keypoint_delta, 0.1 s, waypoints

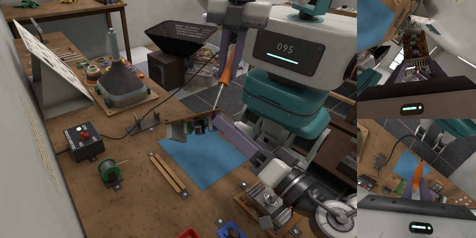R 127 258 509, -4 100 -7, 90 0 -44, 19. L 113 330 384, -54 -9 83, -58 -68 -45, 69. Base. Camera 517, 0 63 78, 100 0 0

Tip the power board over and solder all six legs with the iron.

R499503497518499493483499510 L499499502509503505497491496 B500500500
